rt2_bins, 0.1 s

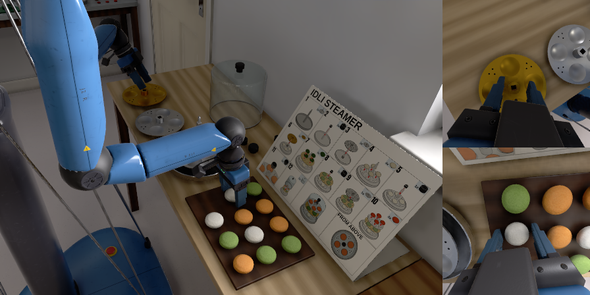R 400 -204 28, 14 2 -99, 9 -100 -1, 60. L 359 421 63, 38 -32 -87, -64 -77 0, 46. Base. Camera 16 -785 744, 39 68 -63, 88 -47 5

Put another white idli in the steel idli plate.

0 128 128 128 128 128 128 150 128 128 128 128 128 128 130 128 128 128
